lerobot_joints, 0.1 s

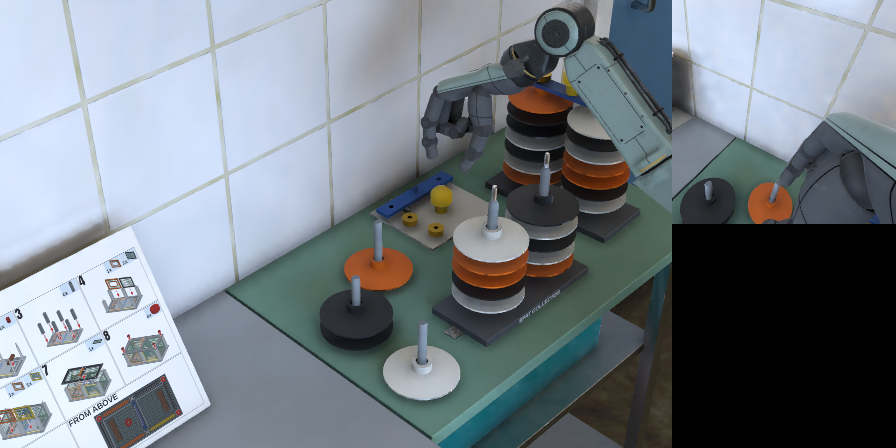R joints -15 8 123 18 -92 12, 531 229 292, -11 34 -94, 96 29 -1, 25, tips 20 26 148, 20 87 150, 8 53 90, -13 49 79. Torso joints 794. Base. Camera -613 1113 1213, 70 -41 -59, -53 -85 -3
{"j1.pos": -15.2, "j2.pos": 7.6, "j3.pos": 122.5, "j4.pos": 17.7, "j5.pos": -92.1, "j6.pos": 11.9, "grip.pos": 22, "thumb_x.pos": 19.7, "thumb_y.pos": 25.7, "thumb_z.pos": 148.4, "index_x.pos": 19.8, "index_y.pos": 86.5, "index_z.pos": 150.2, "middle_x.pos": 8.2, "middle_y.pos": 52.6, "middle_z.pos": 89.6, "ring_x.pos": -13.5, "ring_y.pos": 48.6, "ring_z.pos": 79.4, "t1.pos": 794.2, "forward.pos": 0.0, "left.pos": 0.0, "turn_left.pos": 0.0}

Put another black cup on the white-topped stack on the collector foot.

{"j1.pos": -22.4, "j2.pos": 9.7, "j3.pos": 117.8, "j4.pos": 12.0, "j5.pos": -87.7, "j6.pos": 17.0, "grip.pos": 21, "thumb_x.pos": 19.6, "thumb_y.pos": 25.8, "thumb_z.pos": 148.4, "index_x.pos": 19.8, "index_y.pos": 87.2, "index_z.pos": 150.1, "middle_x.pos": 8.1, "middle_y.pos": 52.9, "middle_z.pos": 89.1, "ring_x.pos": -13.4, "ring_y.pos": 48.0, "ring_z.pos": 78.8, "t1.pos": 794.2, "forward.pos": 0.0, "left.pos": 0.0, "turn_left.pos": 0.0}
